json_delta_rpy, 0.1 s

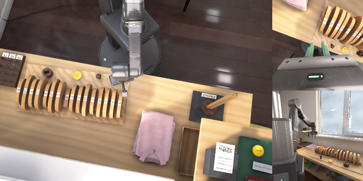R 344 -298 259, 0 1 -100, -36 -93 -1, 26. Base. Camera 623 -439 1478, -16 14 -98, 62 78 1

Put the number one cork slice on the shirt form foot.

{"arm": {"position": {"x": -11.9, "y": -20.6, "z": -3.6}, "rotation": {"roll": 0.1, "pitch": 0.1, "yaw": -1.4}}}
